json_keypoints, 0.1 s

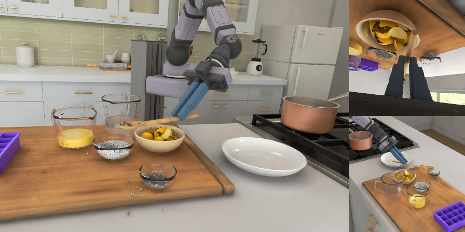R 340 -507 123, -19 -75 -63, 97 -25 1, 10. Camera 630 -1089 303, -44 85 -27, 88 48 6
{"arm": {"points": [362.8, -416.4, 199.4, 325.8, -502.9, 123.4, 355.1, -510.3, 123.6]}}

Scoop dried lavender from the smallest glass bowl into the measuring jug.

{"arm": {"points": [354.4, -420.6, 203.4, 313.4, -504.5, 127.4, 332.1, -511.4, 127.5]}}
